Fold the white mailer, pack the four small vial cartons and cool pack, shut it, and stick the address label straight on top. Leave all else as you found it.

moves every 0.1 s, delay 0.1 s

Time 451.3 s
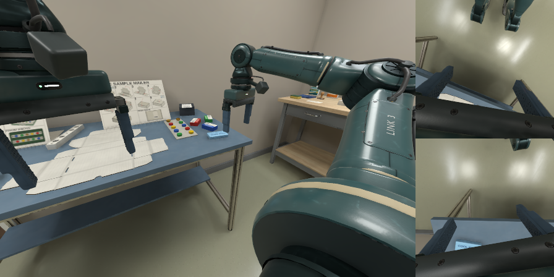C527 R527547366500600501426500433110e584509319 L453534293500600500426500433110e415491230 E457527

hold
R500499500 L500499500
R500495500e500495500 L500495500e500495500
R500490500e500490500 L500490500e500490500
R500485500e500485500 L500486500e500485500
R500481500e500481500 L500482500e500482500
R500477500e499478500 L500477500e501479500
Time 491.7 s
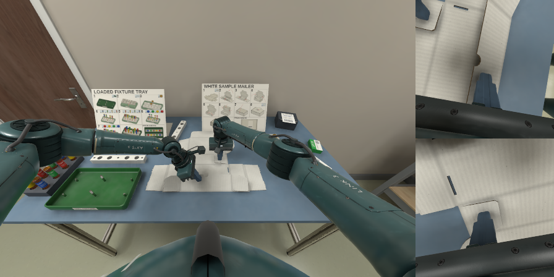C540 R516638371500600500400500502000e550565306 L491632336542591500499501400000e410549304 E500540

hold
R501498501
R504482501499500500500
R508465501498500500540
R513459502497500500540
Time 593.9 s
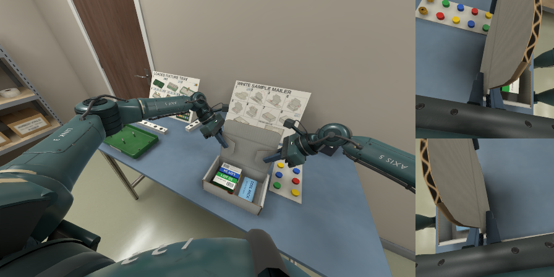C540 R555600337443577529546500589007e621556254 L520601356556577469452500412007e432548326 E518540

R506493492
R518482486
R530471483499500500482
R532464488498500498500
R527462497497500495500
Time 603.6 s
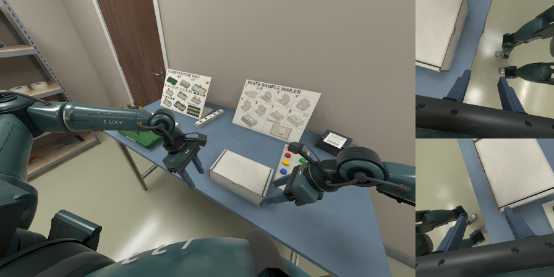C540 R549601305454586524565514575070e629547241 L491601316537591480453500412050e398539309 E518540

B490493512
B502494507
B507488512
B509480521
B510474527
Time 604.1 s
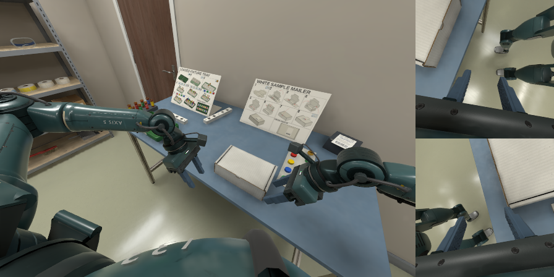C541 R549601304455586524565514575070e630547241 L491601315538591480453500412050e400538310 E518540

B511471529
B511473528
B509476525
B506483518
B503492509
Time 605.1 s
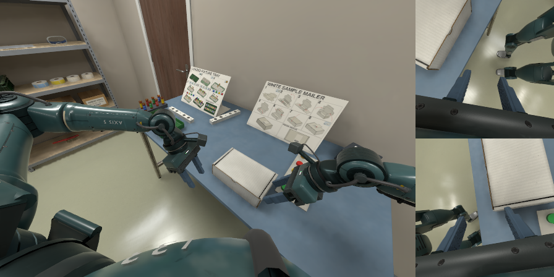C540 R549601305455586524565514574070e629547240 L491601316537591480453500412050e399538311 E518540

hold
hold
E488500
E461500
E429500
E407500
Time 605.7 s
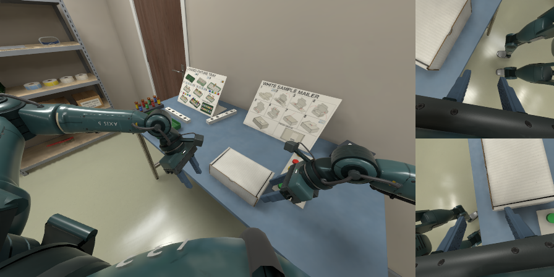C540 R542601309453586520559514580070e627547251 L484601314539591484461500408050e392538302 E513540

E405500
E425500
hold
hold
hold
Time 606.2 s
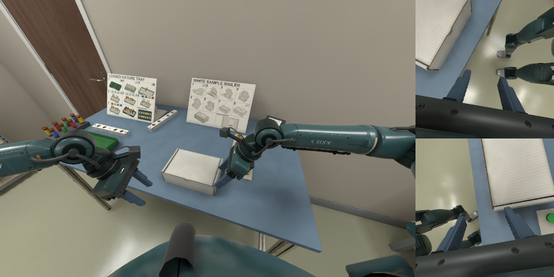C540 R507601319449586500523514596070e608547299 L451601301542591500500500400050e371538254 E490540

hold
hold
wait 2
R506500509498506505460
R511499518497512509500
R515499522497515511500
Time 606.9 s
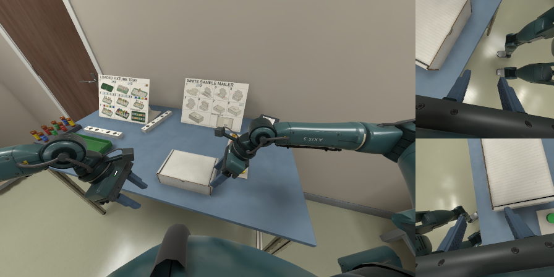C540 R508601321445583501527517595060e611548297 L450601301542591501501500400050e371538252 E489540

R514499522497515511500
R514499522496514511500
R514499523496514511500
R515499523497514511500
R515499522497514511500
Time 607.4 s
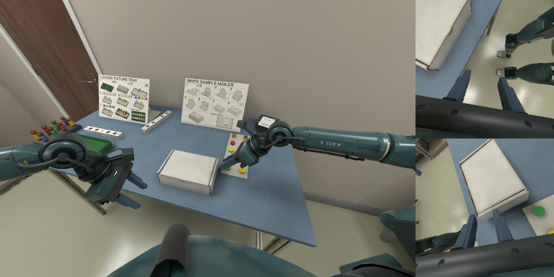C540 R516600334430571513546530583030e618550288 L450601301542591501501500400050e371538252 E489540

R515499522497514511500
R515499523496515511500
R515499523496515511500
R515499522497514511500
R515499522497514511500
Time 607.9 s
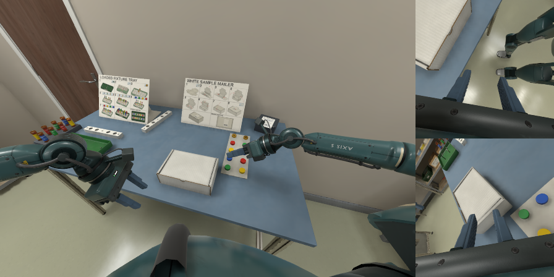C540 R524600346423556529558547566030e622551282 L450601301542591501501500400050e371538252 E489540

R516499523497515511500
R517499523497515511500
R517499523496514511500
R516499523496514511500
R516499523497515511500
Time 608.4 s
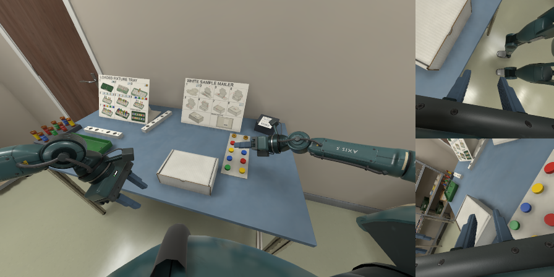C540 R533599358422542546562563546030e623554278 L450601301542591501501500400050e371538252 E489540

R517499523497514510500
R517499523497514510500
R517499523497515511500
R517500522496514511500
R517499522496514511500
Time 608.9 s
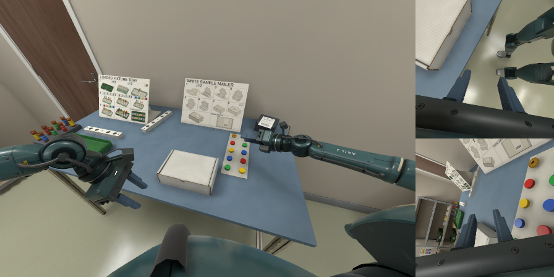C540 R542598371430531564557578525030e623561276 L450601301542591501501500400050e371538252 E489540

R518499523497515511500
R518500523497515511500
R518500522496514511500
R519500522496514511500
R519500522497515510500
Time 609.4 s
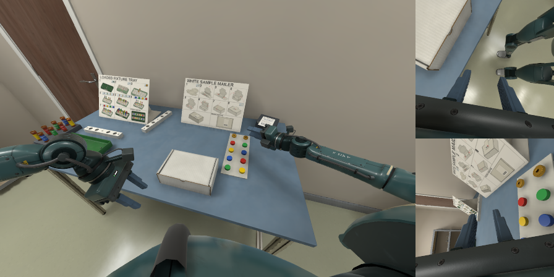C540 R553598383444522580543590506030e620568276 L450601301542591501501500400050e371538252 E489540

R518500521497515510500
R518500522497515511500
R518501522496514511500
R519500522496514511500
R519499522497515511500
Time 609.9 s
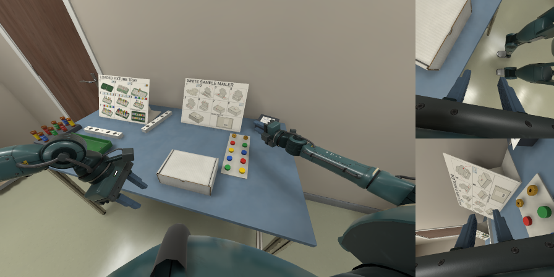C540 R563598395463518591524597490030e616574279 L450601301542591501501500400050e371538252 E489540

R519500521497515511500
R519501521496514511500
R519501521496514511500
R518503520496515510500
R517506518497514510500
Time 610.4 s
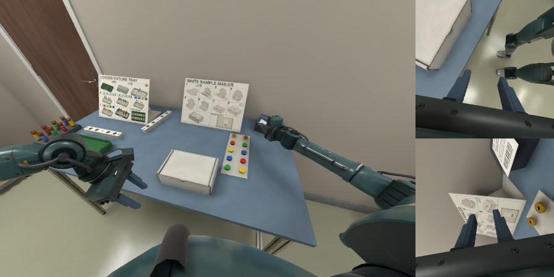C540 R573599406484519597499598481030e610577285 L450601301542591501501500400050e371538252 E489540

R516516517498511508500
R514529516498507505500
R510541513499503502500
R506545509
R502531504
